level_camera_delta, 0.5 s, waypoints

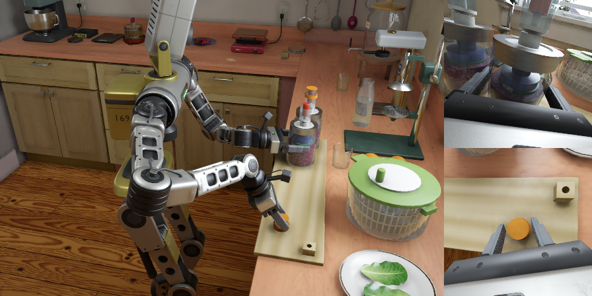R 171 747 920, 55 84 3, 5 0 -100, 51. L 281 695 1278, 99 8 6, 6 0 -100, 100. Base. Camera 1703, 0 49 87, 100 0 0

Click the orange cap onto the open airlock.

R500487502500500500476 L500500500500500500490 B500500500
